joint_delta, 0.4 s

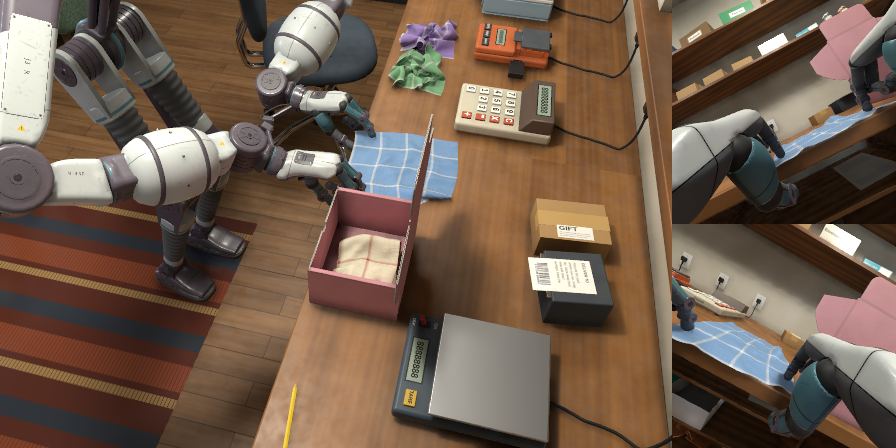R joints 49 55 -70 118 -28 -45 92, 618 -141 748, 46 19 -87, 85 17 49, 37, tips 21 19 153, 21 98 155, 9 54 93. L joints 72 36 -114 114 -44 -99 119, 566 63 741, 73 0 -69, -68 -13 -72, 30, tips 21 -23 153, 22 -93 155, 9 -54 93. Torso joints 476. Base. Camera 1005 -1024 1743, -28 60 -75, 91 42 0

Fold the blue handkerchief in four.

R479498510498453503524496t500503500i501497500m500500500 L500500500500501501500499t501500500i500502500m499500500 B500500500
